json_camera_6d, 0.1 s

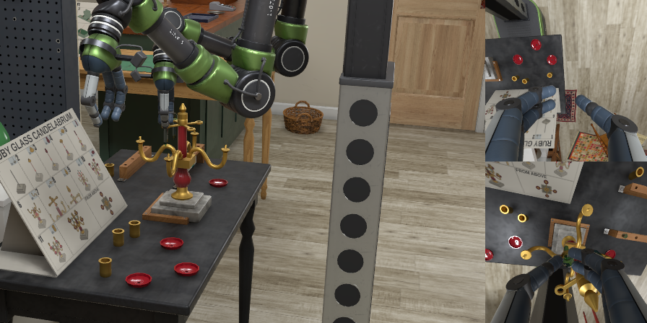R -196 -105 1832, -4 91 41, -4 -41 91, 9, tips 0 -13 146, 12 12 147, -12 15 147. L -259 -86 1352, -4 94 35, -35 31 -88, 28, tips 0 22 145, 12 -23 146, -12 -23 146. Base. Camera 1491, 3 -95 -32
{"right": {"position": [-0.196, -0.105, 1.832], "rotation": [-0.998, -0.015, -0.056, -0.045, -0.407, 0.912], "gripper": 0.009, "thumb": [0.000, -0.013, 0.146], "index": [0.012, 0.012, 0.147], "middle": [-0.012, 0.015, 0.147]}, "left": {"position": [-0.259, -0.086, 1.352], "rotation": [0.935, 0.154, -0.320, -0.353, 0.311, -0.882], "gripper": 0.028, "thumb": [0.000, 0.022, 0.145], "index": [0.012, -0.023, 0.146], "middle": [-0.012, -0.023, 0.146]}, "base": [0.000, 0.000, 0.000]}

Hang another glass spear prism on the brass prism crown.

{"right": {"position": [-0.195, -0.115, 1.829], "rotation": [-0.998, -0.015, -0.055, -0.044, -0.406, 0.913], "gripper": 0.016, "thumb": [0.000, -0.016, 0.146], "index": [0.012, 0.017, 0.147], "middle": [-0.012, 0.019, 0.147]}, "left": {"position": [-0.259, -0.091, 1.416], "rotation": [0.869, 0.190, -0.458, -0.495, 0.296, -0.817], "gripper": 0.018, "thumb": [0.000, 0.013, 0.142], "index": [0.012, -0.016, 0.144], "middle": [-0.012, -0.016, 0.144]}, "base": [0.000, 0.000, 0.000]}
